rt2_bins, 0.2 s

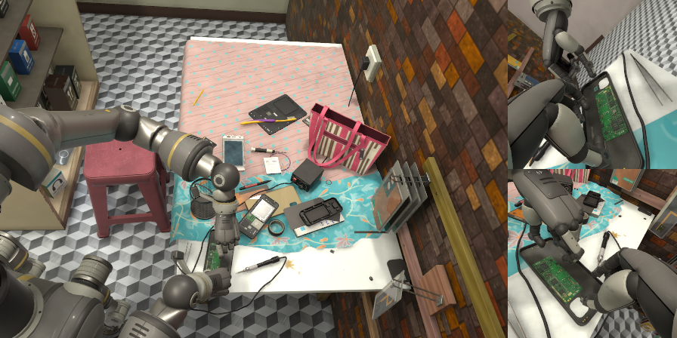R 573 180 36, -24 31 -92, 88 48 -7, 11, tips 12 33 104, 13 76 107, 5 37 63, -8 33 55, -18 33 49. L 569 266 26, 2 -7 -100, -32 94 -7, 24, tips 13 -14 90, 13 -65 91, 5 -36 63, -8 -34 56, -18 -33 50. Camera 663 -177 1022, -5 58 -81, 97 22 10

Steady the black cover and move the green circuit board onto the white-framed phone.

0 128 128 128 128 128 128 218 128 131 127 128 127 128 128 128 128 128 128 128 128 128 128 128 128 128 128 128 128 177 128 128 128 128 128 128 128 128 128 128 128 128 128 128 128
